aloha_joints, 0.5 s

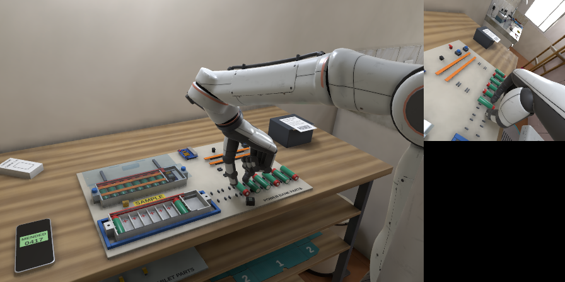R joints -30 -2 110 -63 97 81, 493 109 878, -1 6 -100, 30 -95 -6, 7, tips 21 46 177, 23 86 178, 9 62 105, -14 57 94, -30 56 84. Torso joints 294. Base. Camera -213 385 1360, 86 -23 -45, -24 -97 4
[-0.516, -0.029, 1.921, -1.093, 1.688, 1.414, 0.05, 0.021, 0.046, 0.177, 0.023, 0.086, 0.178, 0.009, 0.062, 0.105, -0.014, 0.057, 0.094, -0.030, 0.056, 0.084, 0.294, 0.000, 0.000, 0.000]

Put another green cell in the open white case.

[-0.500, -0.011, 1.920, -1.095, 1.697, 1.434, 0.05, 0.021, 0.046, 0.177, 0.022, 0.087, 0.178, 0.008, 0.062, 0.105, -0.014, 0.057, 0.094, -0.030, 0.055, 0.084, 0.294, 0.000, 0.000, 0.000]
